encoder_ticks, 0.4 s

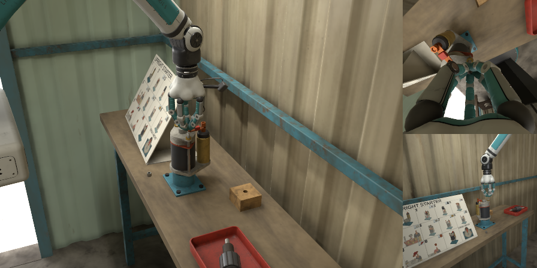R joints -16 43 93 0 44 -166, 619 158 232, 0 0 -100, -100 -3 0, 9, tips 0 -10 147, 10 -3 146, 7 10 147, -8 12 147, -12 -4 147. Torso joints 898. Camera 133 -825 757, 42 78 -45, 88 -47 0
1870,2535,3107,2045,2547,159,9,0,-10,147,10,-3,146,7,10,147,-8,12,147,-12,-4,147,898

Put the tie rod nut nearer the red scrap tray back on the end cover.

1870,2543,3106,2049,2541,148,0,0,2,139,-6,2,136,-5,-5,136,2,-5,136,5,4,135,898
